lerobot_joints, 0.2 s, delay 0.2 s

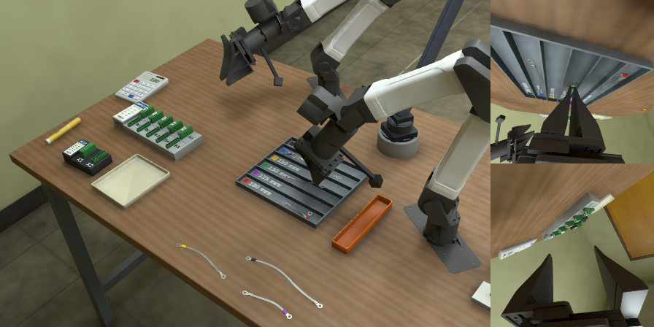R joints -14 -39 158 -5 69 11, 358 -304 114, 92 14 -37, -2 95 31, 75. L joints 45 -14 138 25 85 -9, 252 95 42, 30 -43 -85, 82 57 0, 5. Camera 610 959 878, -17 -75 -64, -96 28 -8
{"right_j1.pos": -14.3, "right_j2.pos": -39.4, "right_j3.pos": 158.0, "right_j4.pos": -5.3, "right_j5.pos": 68.5, "right_j6.pos": 10.5, "right_grip.pos": 100, "left_j1.pos": 45.2, "left_j2.pos": -14.2, "left_j3.pos": 138.1, "left_j4.pos": 25.0, "left_j5.pos": 85.1, "left_j6.pos": -8.6, "left_grip.pos": 7}

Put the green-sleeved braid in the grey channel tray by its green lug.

{"right_j1.pos": -14.3, "right_j2.pos": -39.4, "right_j3.pos": 158.0, "right_j4.pos": -5.3, "right_j5.pos": 68.5, "right_j6.pos": 10.5, "right_grip.pos": 100, "left_j1.pos": 44.9, "left_j2.pos": -14.1, "left_j3.pos": 139.7, "left_j4.pos": 23.4, "left_j5.pos": 84.9, "left_j6.pos": -8.8, "left_grip.pos": 0}
